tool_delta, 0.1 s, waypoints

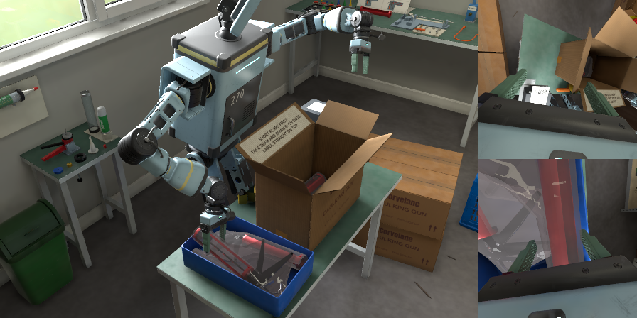R -126 1182 1172, -5 94 -33, -55 -30 -78, 82. L 485 833 1824, -4 88 -48, -57 -41 -71, 110. Base. Camera 1293, -2 57 82, 100 3 0

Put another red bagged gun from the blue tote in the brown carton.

R510499510512512509500 L500500500 B500500500
